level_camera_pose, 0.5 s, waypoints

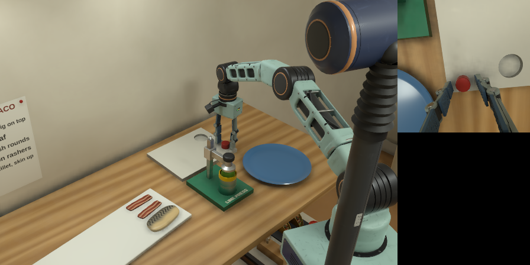R 110 983 1463, 0 100 0, -79 0 61, 52. Base. Camera 1025, 1 54 84, 100 -1 0
R527746616500600500421500561052 B500500500

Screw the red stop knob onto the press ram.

R527746616501600500421501562022
